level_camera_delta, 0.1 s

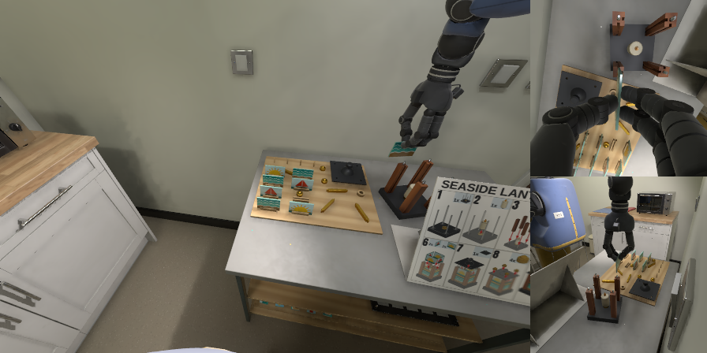R 447 355 552, -1 100 -4, 8 -4 -100, 0, tips 0 -11 176, 15 10 178, -15 10 178. Base. Camera 612, 0 68 74, 100 0 0

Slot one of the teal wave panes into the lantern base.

R555509506500495499501t500513494i500490496m500490496 B500500500
